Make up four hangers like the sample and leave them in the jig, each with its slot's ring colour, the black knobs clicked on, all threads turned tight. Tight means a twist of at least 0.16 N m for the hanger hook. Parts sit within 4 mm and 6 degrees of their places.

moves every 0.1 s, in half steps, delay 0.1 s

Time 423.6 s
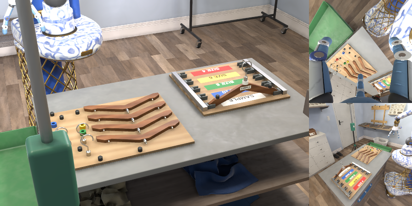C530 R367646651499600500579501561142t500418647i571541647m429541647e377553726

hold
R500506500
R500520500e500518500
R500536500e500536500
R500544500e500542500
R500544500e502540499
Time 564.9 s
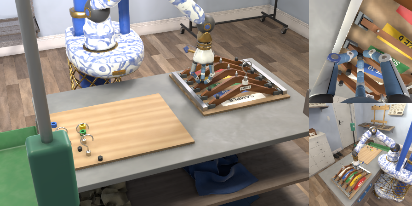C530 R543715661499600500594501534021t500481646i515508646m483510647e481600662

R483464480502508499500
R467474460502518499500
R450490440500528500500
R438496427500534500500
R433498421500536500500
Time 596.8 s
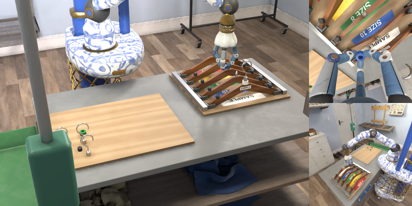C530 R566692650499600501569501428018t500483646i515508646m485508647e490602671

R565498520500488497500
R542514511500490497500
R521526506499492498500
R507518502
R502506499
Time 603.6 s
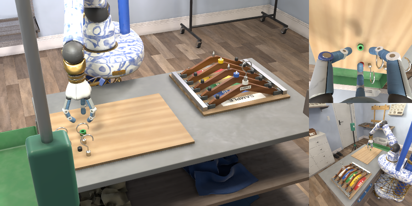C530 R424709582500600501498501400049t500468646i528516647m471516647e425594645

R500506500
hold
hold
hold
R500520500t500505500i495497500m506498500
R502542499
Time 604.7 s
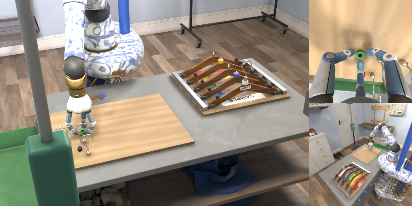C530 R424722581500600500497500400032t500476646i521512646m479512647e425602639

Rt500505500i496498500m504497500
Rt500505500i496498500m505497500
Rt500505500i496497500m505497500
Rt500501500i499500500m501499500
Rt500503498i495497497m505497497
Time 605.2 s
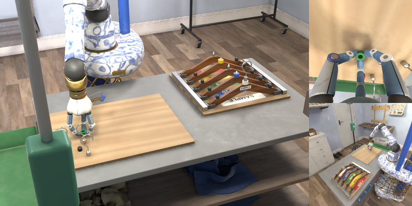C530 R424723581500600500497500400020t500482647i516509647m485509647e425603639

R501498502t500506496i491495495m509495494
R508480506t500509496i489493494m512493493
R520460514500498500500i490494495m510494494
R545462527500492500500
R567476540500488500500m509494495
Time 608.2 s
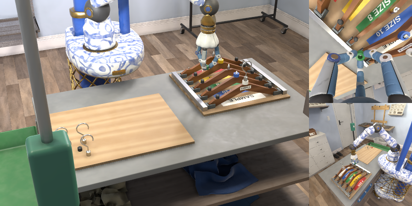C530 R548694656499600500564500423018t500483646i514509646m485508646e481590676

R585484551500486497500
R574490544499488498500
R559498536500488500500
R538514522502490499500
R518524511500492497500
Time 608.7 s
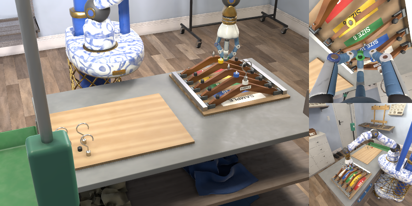C530 R570691669499600500573501432018t500483646i515508646m485508646e495601681

R505518503
hold
R500500500
hold
hold
hold
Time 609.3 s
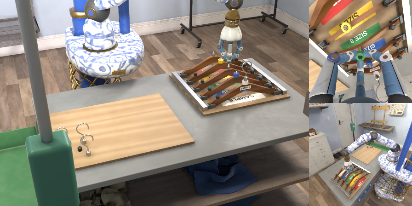C530 R572695670500600500576500435018t500483646i515508646m485508646e497604681

hold
R500508500503500503500
R500516500502500506500
R500520500
R500518500
R500518500
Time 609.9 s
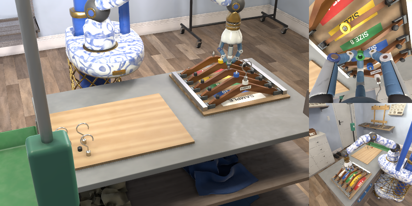C530 R572699670498600501576503435018t500483646i515508646m485508646e498607681

R500516500
R500508500
R499502498
hold
hold
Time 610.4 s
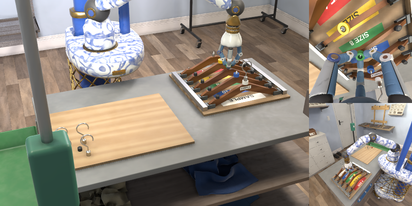C530 R572701670498600501576502435018t500483646i515508646m485508646e499608681

R500508500t500507497i494495497m507495497
R500514500t500502499i498498499m502498499
R500512500t500499500i501500500m499500500
R498508501t500499500i501501500m499501500
Rt500498500i501501500m498501500
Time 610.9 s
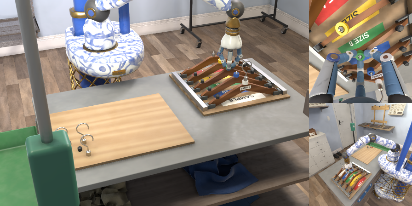C530 R572704670498600501576502435021t500481647i516509646m484509647e500609680

R500498500t500498500i502501500m498501500
R500494500t500495500i505503500m495503500
R499488498t500490500i510506500m490506500
R493470495t500490500
R484454488500498500500
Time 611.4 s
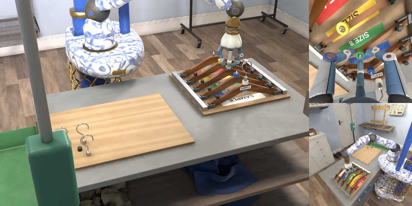C530 R572702670498600501576502435037t500473647i523513646m477513647e499609681

R465458469500496500500i503502500m497502500
R446472451500494500500
R434480440500492500500
R426480434500492500500
R424482431500492500500
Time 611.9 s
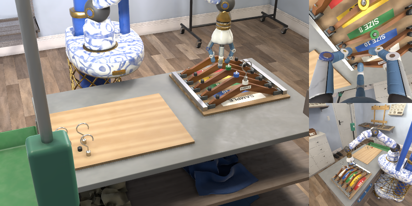C530 R559693658498600501579502439047t500468647i527516646m473515647e489598676

R421484431500492500500
R421486431501492502500
R422488430501492502500
R424492431500492500500
R422494433498492501500
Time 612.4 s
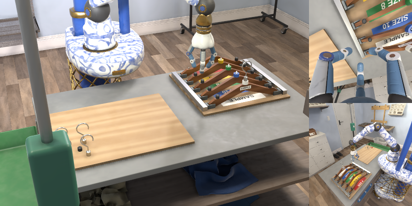C530 R537689639499600501584502446047t500468647i527516646m473516647e474589669

R421498431498492501500
R421502431500492500500e452494473
R421504431500492500500
R421506431500494500500
R422508433500494500500
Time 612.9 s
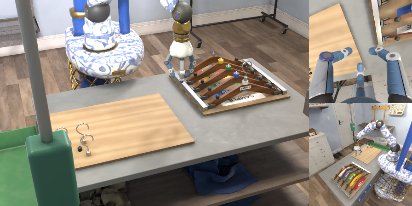C530 R514690619499600500588501452047t500468647i527516646m473516647e461586663

R421510434500492500500
R421510434498492501500
R422510433498492501500
R421508431500492500500
R421506431500492500500
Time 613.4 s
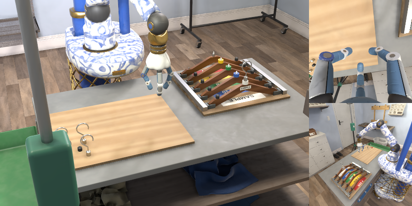C530 R492692601499600500591501459047t500468647i527516646m473516647e450587655

R421506431500492500500
R422506433497492500500
R422506433497492500500
R422502433500492500500
R421502431500492500500
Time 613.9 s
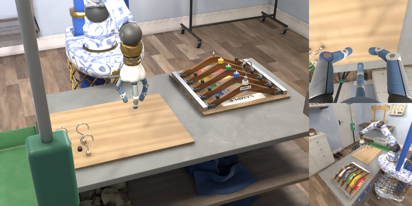C530 R470694582499600500594501467047t500468647i527516646m473516647e440593647

R421502431499492498500
R422500433499492498500
R422498433498492501500
R421498431498492501500
R423500434499492498500
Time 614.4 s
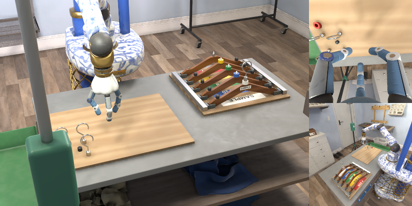C530 R448694562500600501597501474047t500468647i527516646m473516647e431603638

R432504440497494500500
R445510453498494501500
R466522471498494501500
R484532485
R495520494498498501500
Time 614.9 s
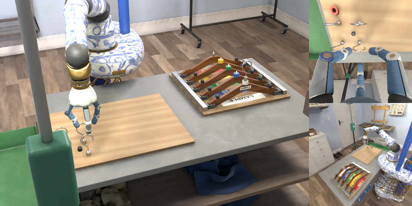C530 R433698550500600500598500480047t500468647i527516646m473516647e426619630

hold
hold
hold
hold
R500518500t500505500i496498500m505497500
R500540500
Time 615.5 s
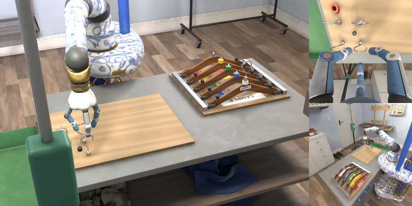C530 R433699549499600500598501481047t500468647i527516646m473516647e426621629

R499558498t500505500i497498500
R500566500t500505500i497498500m505497500
R500570500t500505500i497498500m505497500
R500566500t500505500i497498500m505497500
R500550500t500505500i496498500m505497500
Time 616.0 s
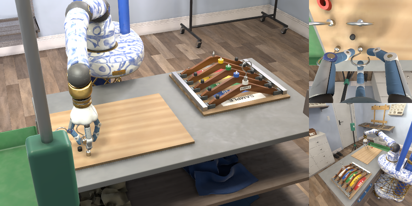C530 R433713549500600500598501481034t500476647i523513646m479512647e426629627

R500532500t500505500i497498500m505497500
R500516500t500505500i496498500m505497500
Rt500505500i496498500m505497500
Rt500505500i496498500m505497499
Rt500505500i496498500m505497499
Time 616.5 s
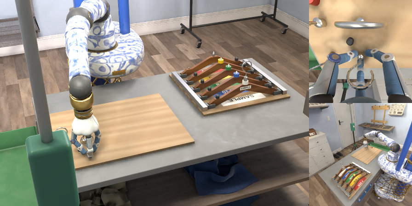C530 R433723549500600500598500481018t500484647i517510646m487507647e426633626

Rt500500499i496497500m501500499
Rt500499499i496497500
Ri496497500
Rt500504499i498499499m504498498
R500484500t500507498i495498497m508495497
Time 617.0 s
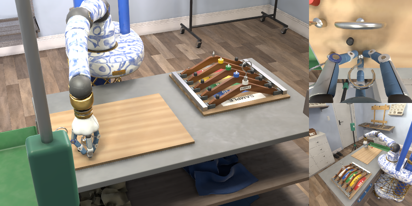C530 R433723549500600500598500481014t500484647i513507647m487507647e426633626

R501456502t500508497i494497496m509494496
R512444511i493496496
R530454522
R553466536
R570478550e514440522
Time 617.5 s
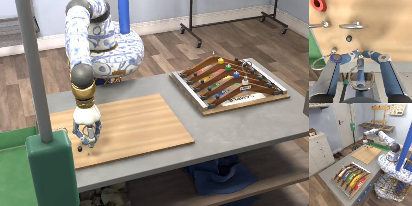C530 R436714552499600500598500481011t500486647i512507646m489507647e427624628

R581484559502500499500e521442524
R583486561t500507497i493495496m509494495e530448525
R585486561t500508496i492495495m510493494
R585486561t500509496i491494495m511492494
R584486562
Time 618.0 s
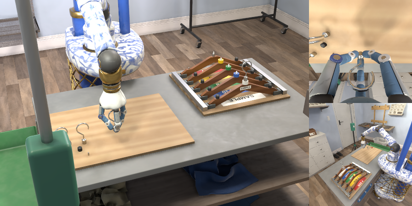C530 R458709567500600500598500481011t500486647i512507646m489507647e434608635

R584486562
R584486559
R584486559
R584486562
R584486562
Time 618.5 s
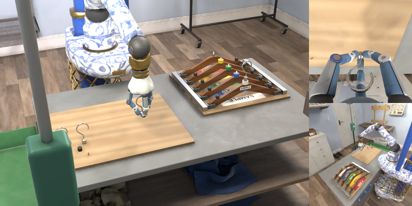C530 R479705583500600500598500481011t500486647i512507646m489506647e445599643

R584486559
R584486559
R584486562
R583486561
R584486559
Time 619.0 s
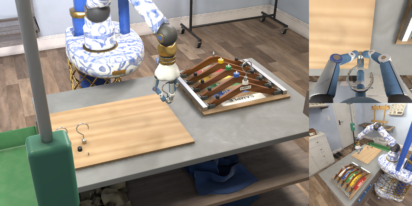C530 R505701601500600500598500481011t500486647i512507646m489506647e457595650

R585486561
R584486562
R584486559
R584488559
R584488559
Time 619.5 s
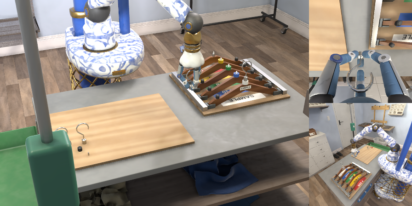C530 R529697618500600500598500481011t500486647i512507646m489506647e469595657

R584486562
R584486562
R583486561500498500500
R584486559
R584486559m510491493
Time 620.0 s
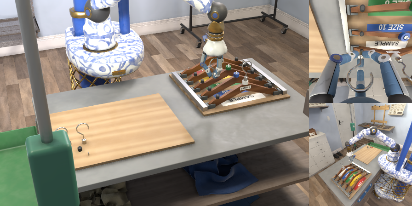C530 R553694635500600500598500481011t500486647i512507646m489506647e483600664

R583488561
R576490556
R565494547
R547506533
R527522519
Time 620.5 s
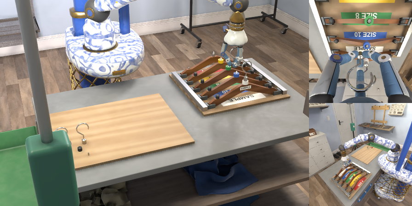C530 R575691651500600500598500482011t500486647i512507646m489506647e498612673

R512524508
R503512503
R500502500
hold
hold
